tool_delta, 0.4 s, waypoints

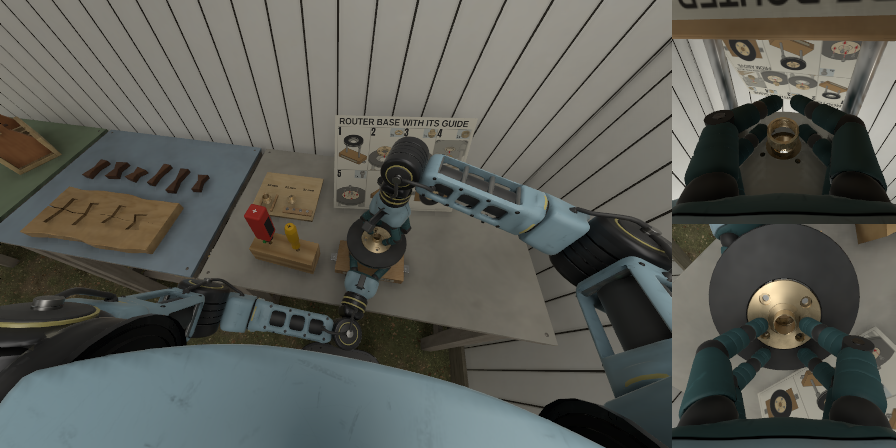R 117 483 290, 0 100 0, -74 0 67, 29, tips 19 -23 131, 19 23 131, -19 23 131, -19 -23 131. L 101 552 271, 38 -4 92, -93 0 38, 6, tips 18 14 128, 19 -9 127, -19 -25 131, -19 23 131. Base. Head 10 57. Camera 651, 0 84 54, 100 0 0

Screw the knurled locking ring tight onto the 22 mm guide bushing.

R500500500500500500485t500508500i500492500m500492500r500508500 L500500500500500500497t500499499i500502499m500517495r500483494 E499500
